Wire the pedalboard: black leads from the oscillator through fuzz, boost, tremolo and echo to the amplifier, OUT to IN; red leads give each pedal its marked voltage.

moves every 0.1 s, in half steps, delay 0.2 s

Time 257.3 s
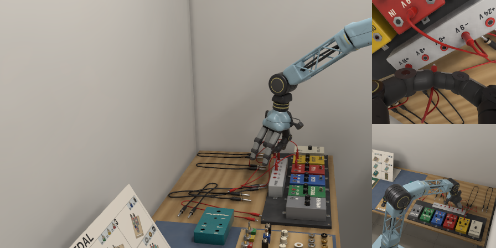C515 R580653679493599509423500436000t500489657i530594676m500506657r470595676e659529603

R447494509500500506500
R444498510499500507500
R444506510499500507500
R446512510499500507500
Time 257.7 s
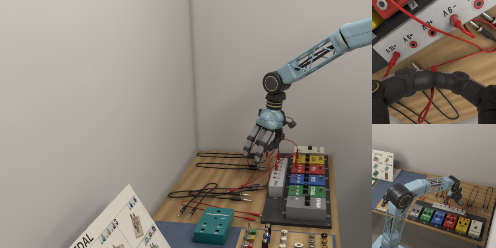C515 R571652680489599509423497436000t500489657i530594676m500506657r470595676e655531606

R446514510501500508500
R446518510501500508500
R447520509499500507500
R451526512499500507500e466522518
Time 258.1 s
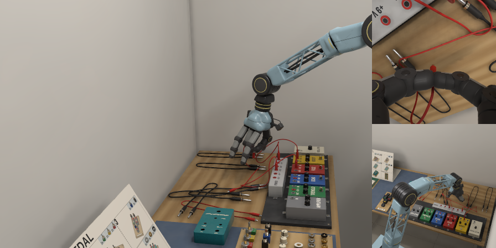C515 R559654683485598508423493437000t500489657i530594676m500506657r470595676e649535610

R454532510501500508500
R460534508501500508500
R469532509
R477526507500500504500
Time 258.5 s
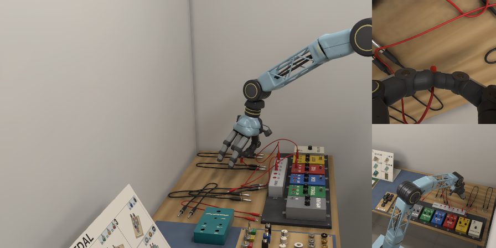C515 R548660685480598508423489437000t500489657i530594676m500506657r470595676e642540615

R484520502500500504500
R493510503
R498504501
hold
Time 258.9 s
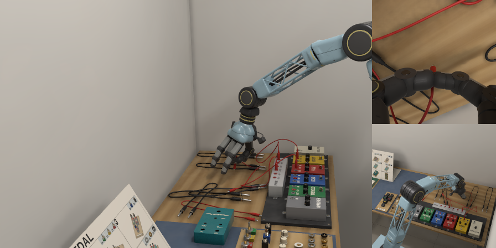C515 R542666686477597507424486437000t500489657i530594676m500506657r470595676e638544618

hold
hold
hold
hold
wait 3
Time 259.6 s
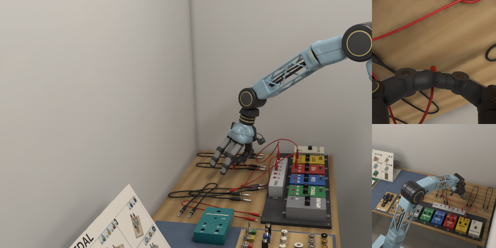C515 R542666686476597507424486437000t500489657i530594676m500506657r470595676e638544618

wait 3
R508502492483496485500t500512493m500482490
R514506486467492473500t500510495m500487493
R503512497464494470500t500508496m500489495
R492512508471496471500t500507497m500491496
R482518520481496480500t500506497m500492497
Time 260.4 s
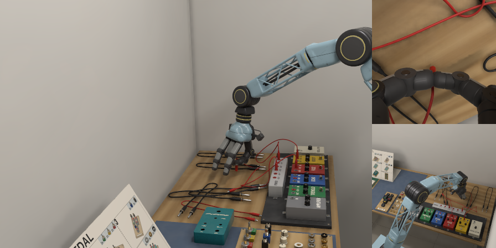C515 R544667684489599492424486436000t500489657i530594676m500506658r470595676e635548623

R477524529489498489500m500493497
R476528532497500499500t500505497m500494497
R477534527504500505500
R484536518509502507500m500494498
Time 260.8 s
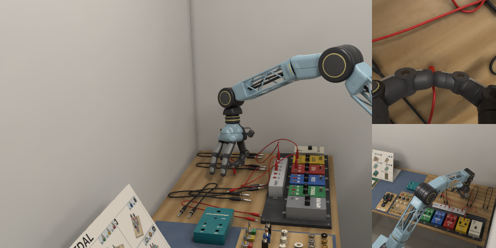C515 R540671689501598480424488436000t500489657i530594676m500507659r470595676e624563633

R489526511513502510500t500504498
R496506506t500501499i500508496m500498499r500508496
R501500502t500496499i500520489m500505500r500520489
Rt500492500i500519489m500510501r500522487
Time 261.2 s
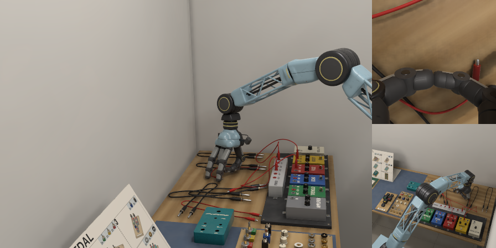C515 R537677692496599486424488436000t500489658i530594676m500507659r470595676e622565635

Ri500520487r500520487
Ri500514489r500514489
Rt500497500i500510492
hold
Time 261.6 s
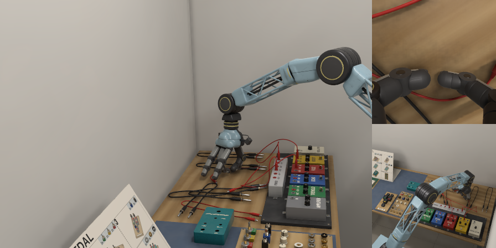C515 R537677693495599486424488436010t500482658i530618663m500516660r470619662e623565635

R500500500i500505496
hold
Ri500502498
R500492500
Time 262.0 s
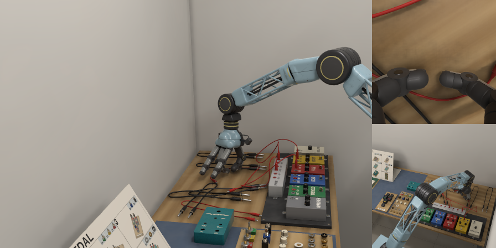C515 R537677693495599486424488436013t500481658i530623658m500517660r470625657e623565635

R501484497503502501500t500502500m500498500
R509476490510502502500i500499501m500497499r500499501
R514474481515502505500t500503498i500495505m500495497r500494505
R511482485t500499500i500500499m500499500r500499500
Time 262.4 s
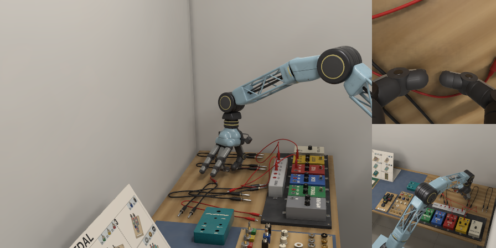C515 R537675692495599488424488436012t500481658i530624657m500517660r470625657e623564634

R505494496504500500500t500501499i500499500m500498499r500499501
Rt500500501i500503497m500501501r500504497
Rt500501501i500503497m500501501
R499494498i500506495m500500501r500501499
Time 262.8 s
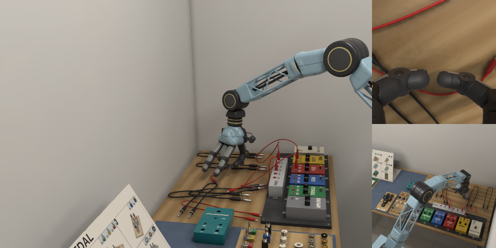C515 R539672690493600495423491436008t500482657i530619662m500514659r470623658e626557628

R500472500
R495446498500502500500t500502499i500504497m500496499r500498502
R471446482500512500500t500502500i500503497m500499500r500501499
R443466463500522500500t500501499i500501499m500499499
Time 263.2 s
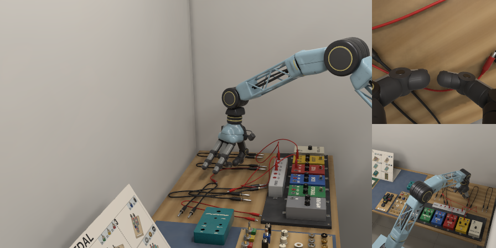C515 R538668690493600495423491436008t500483658i530623659m500514660r470623659e627556627

R425494449499530498500t500503499i500498501m500497499r500499500
R423512450499532498500t500499500i500501499m500500501r500502498
R435536458498526501500t500501499i500499501m500498499r500502498
R455548469499518503500t500501501i500502498m500502501r500503497
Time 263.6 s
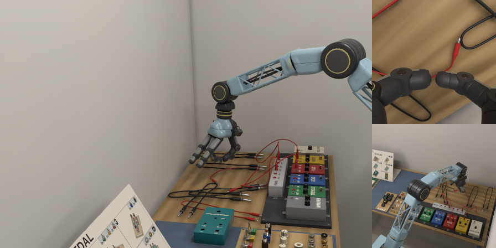C515 R526662682493600496413492451003t500485657i530622659m500511659r470620661e622557623

R479550487t500501501i500501499r500505496
R494540496500502500500
R500524500r500503497
Rr500504496
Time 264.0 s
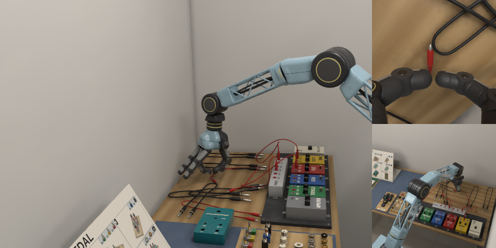C515 R518672677492600496408491461004t500485658i530624657m500512660r470620661e614563620

Rr500504496
Rr500505496
hold
R503504501r500504496e497500493
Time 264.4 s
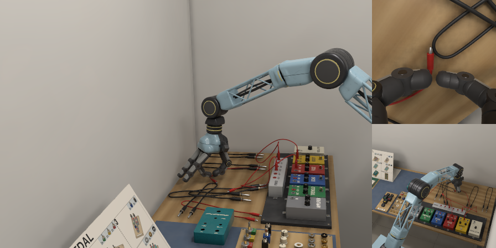C515 R518674677492600496408491461004t500485658i530624657m500513660r470621661e613564621

R505508502503500501500r500501498
R505510502
R503508503
R501512502r500501500
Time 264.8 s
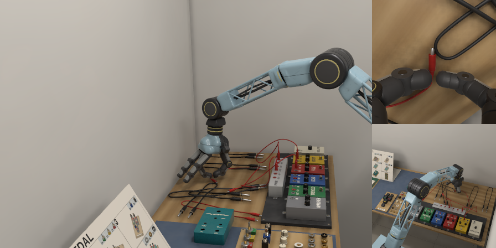C515 R518675677492600497408491461004t500485658i530624657m500513660r470624657e613564620

R499512498r500500501
R502510499r500500501
R500510500
R500512500
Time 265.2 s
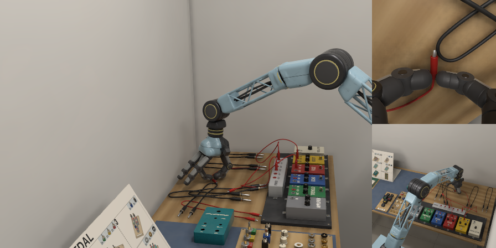C515 R518677677492600497408491461004t500485658i530624657m500513660r470625656e613564620

R500512500
R500500500r500501499
Rm500499500
hold
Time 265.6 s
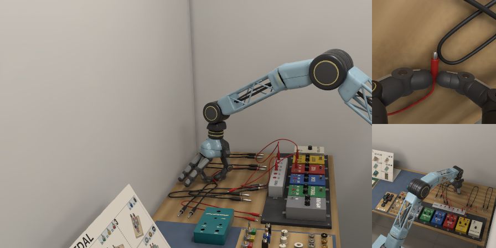C515 R519679677492600497408491461004t500486658i530624657m500513660r470623658e612565620

Rr500502498
R500500500
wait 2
R500498500
R501496502r500502498
R501496502t500502499i500499501m500497499r500501499
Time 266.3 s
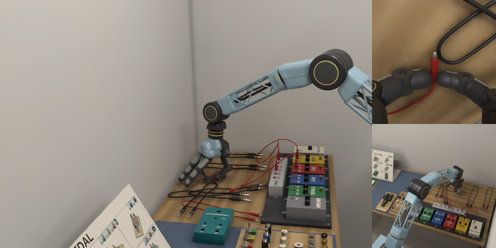C515 R518679677492600497408491461004t500485658i530624657m500513660r470623659e612565620

Rt500503498i500494505m500495497r500498502
Rt500504498i500493506m500494497r500495504
Ri500492506r500492506
Ri500492506r500491507
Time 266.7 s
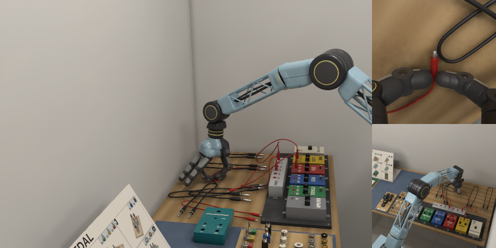C515 R519678677492600497408491461003t500486658i530623658m500512660r470621660e612565620

Ri500492506r500494504
R500494500i500492505r500498501
R500488500i500492505r500499501
R500478500i500492505
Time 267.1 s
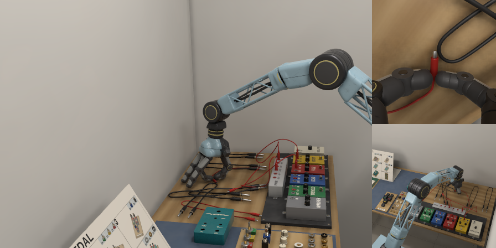C515 R518678677492600497408491461003t500486658i530613666m500512660r470610669e612564620

R500468500i500492505
R500472500i500492505r500501499
R500488500i500492504
R500500500
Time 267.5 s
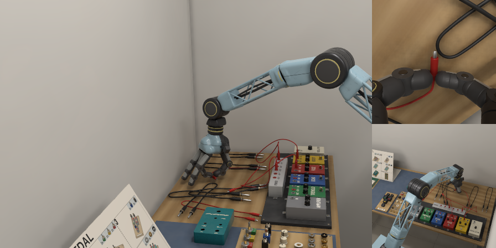C515 R518674677492600497408491461003t500486658i530604672m500512660r470608670e614563620

Rr500497502
Ri500497501r500496502
R504486498
R509464496
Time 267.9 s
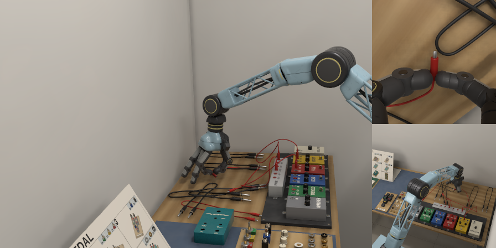C515 R518672677492600497408491461003t500486658i530596676m500512660r470607671e614563619

R514436492r500496502
R516416487
R527420476505490502500r500495502
R541436463511476506500
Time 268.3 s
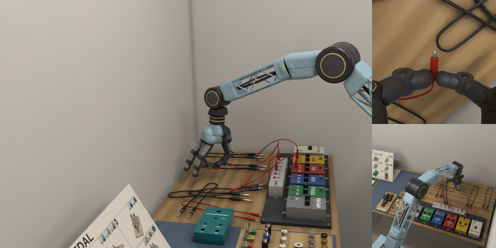C515 R520662676492600497408491461003t500486658i530594676m500512660r470602673e617559618

R550460453516468508500r500497501
R553482450519462509500r500496501
R553498450520458511500
R556500453519458514500
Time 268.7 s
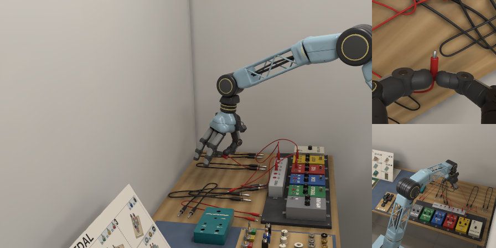C515 R530651668486599505418491444003t500486658i530594676m500512660r470597675e630545609

R556498453516460517500
R556498453514460518500
R554500454513462516500
R551504457511462517500
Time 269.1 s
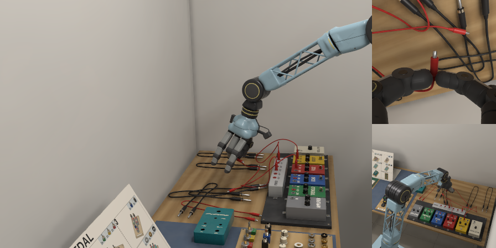C515 R541651658472595512440492420003t500486658i530594676m500512660r470594676e648533601

R547512463507466517500
R544528471505474513500
R539542475505478511500
R533550480503484507500
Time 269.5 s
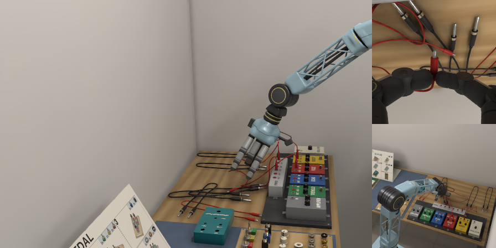C515 R552653649457590509465493407003t500486658i530594676m500512660r470594676e664526596

R525554492
R517542493e491506515
R519520494497500499500e498500496
R519498494
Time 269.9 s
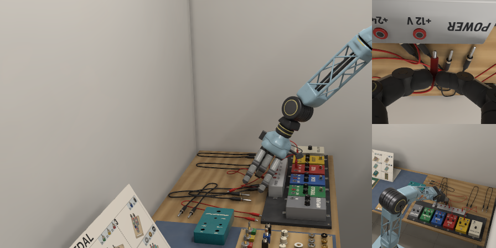C515 R558664645452587507474493404003t500486658i530594676m500512660r470594676e668526600

R512492497
R508492499
R510490498
R507488497497500493500
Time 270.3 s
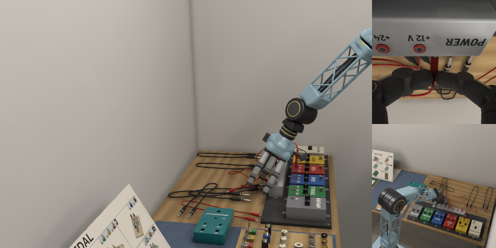C515 R561664644452587507474493404003t500486658i530594676m500512660r470594676e669525599

R506490498495498483500
R502494499491496469500
R500496500489496457500
R496498502488498451500
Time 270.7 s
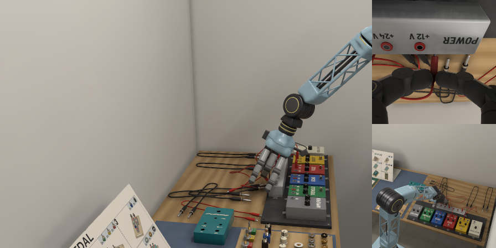C515 R563662643460592503474492404003t500486658i530594676m500512660r470594676e669525596

R496500502487498449500
R496502502486498450500
R494502502486496450500
R494502502487496449500
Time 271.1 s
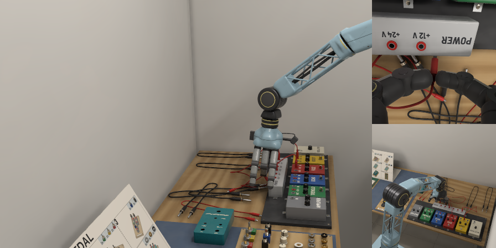C515 R564661643494600494474493404003t500486658i530594676m500512660r470594676e656530600

R496504502487498449500
R497504499490498461500
R497502499494498481500
hold
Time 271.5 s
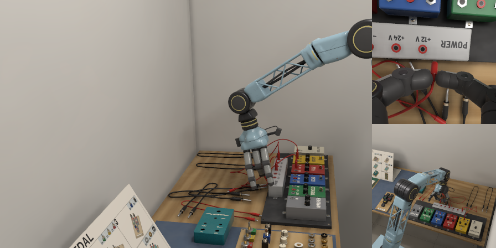C515 R564661644530594485473493404003t500486658i530594676m500512660r470594676e637540609

R502500499
hold
hold
R493484503502506504500t500505497i500502499m500492496r500503499
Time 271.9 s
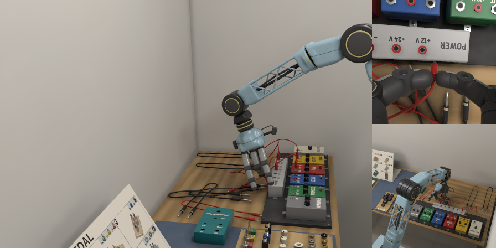C515 R564661644534593484474493404003t500486658i530594676m500512660r470594676e632544610

R485466506504512509500t500509495i500505498m500487493r500505498
R488434512506520515500t500512493i500504498m500482489r500504499
R496412517510528520500i500501500r500501500
R510404528514532522500i500498501m500481488r500498501
